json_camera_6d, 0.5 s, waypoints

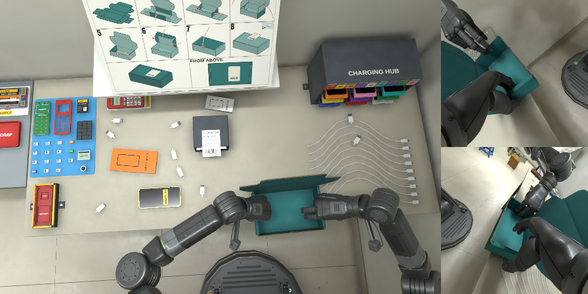R 316 208 1050, 1 22 98, -100 0 1, 78, tips 15 0 124, 24 93 125, 7 94 126, -10 40 66, -21 39 59. L 114 224 1111, -7 21 97, -100 -2 -7, 5, tips 17 -40 123, 23 -60 124, 6 -59 123, -10 -43 55, -22 -42 51. Base. Camera 1984, 0 -22 -98
{"right": {"position": [0.316, 0.208, 1.050], "rotation": [-0.002, 0.976, -0.216, -1.000, 0.002, 0.014], "gripper": 0.078, "thumb": [0.015, 0.000, 0.124], "index": [0.024, 0.093, 0.125], "middle": [0.007, 0.094, 0.126], "ring": [-0.010, 0.040, 0.066], "little": [-0.021, 0.039, 0.059]}, "left": {"position": [0.114, 0.224, 1.111], "rotation": [-0.004, 0.977, -0.214, -0.997, -0.019, -0.069], "gripper": 0.005, "thumb": [0.017, -0.040, 0.123], "index": [0.023, -0.060, 0.124], "middle": [0.006, -0.059, 0.123], "ring": [-0.010, -0.043, 0.055], "little": [-0.022, -0.042, 0.051]}, "base": [0.000, 0.000, 0.000]}

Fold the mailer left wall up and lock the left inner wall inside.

{"right": {"position": [0.320, 0.218, 1.095], "rotation": [0.003, 0.976, -0.219, -1.000, 0.006, 0.013], "gripper": 0.078, "thumb": [0.015, 0.000, 0.124], "index": [0.024, 0.094, 0.125], "middle": [0.007, 0.094, 0.126], "ring": [-0.010, 0.040, 0.066], "little": [-0.021, 0.039, 0.060]}, "left": {"position": [0.113, 0.225, 1.115], "rotation": [-0.001, 0.974, -0.227, -0.998, -0.017, -0.067], "gripper": 0.000, "thumb": [0.017, -0.055, 0.116], "index": [0.022, -0.054, 0.122], "middle": [0.006, -0.056, 0.122], "ring": [-0.010, -0.043, 0.056], "little": [-0.022, -0.041, 0.051]}, "base": [0.000, 0.000, 0.000]}
